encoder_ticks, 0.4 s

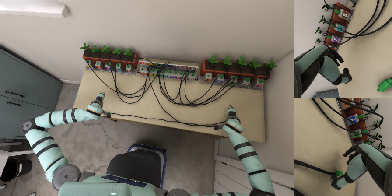R joints 48 93 -58 101 60 -52 54, 524 -513 22, 3 -38 -92, 100 0 3, 42, tips 13 2 98, 13 76 99, 6 37 62. L joints 73 75 -68 129 76 -109 104, 483 279 74, 2 37 -93, -100 -3 -4, 11, tips 14 -23 91, 15 -56 91, 6 -37 62. Torso joints 216. Base. Camera 311 -139 940, 25 15 -96, 18 -98 -10
2594,3105,1393,3195,2728,1451,2665,42,13,2,98,13,76,99,6,37,62,2880,2906,1271,3519,2917,813,3227,11,14,-23,91,15,-56,91,6,-37,62,216,0,0,2048

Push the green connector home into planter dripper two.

2591,3108,1393,3200,2727,1452,2668,42,13,2,98,13,76,100,6,37,62,2880,2906,1271,3519,2917,813,3227,11,14,-23,90,14,-56,91,6,-37,63,216,0,0,2048
